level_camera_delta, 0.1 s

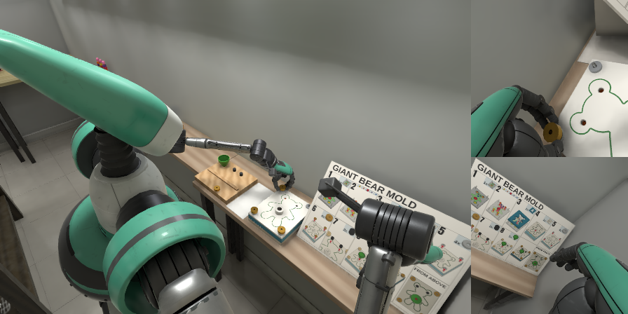R 249 441 259, 0 100 0, 83 0 55, 96, tips 15 -12 123, 21 106 124, 4 106 125, -13 107 122, -28 104 102. L 166 743 778, -1 100 1, -97 -1 -25, 21, tips 16 -29 124, 24 -65 125, 6 -66 124, -9 -40 60, -21 -40 54. Base. Camera 810, -2 60 80, 100 3 0

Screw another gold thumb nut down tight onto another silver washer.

R500500500 L500500501499550499485t499493498i499504499m500504499r500500498l500500499
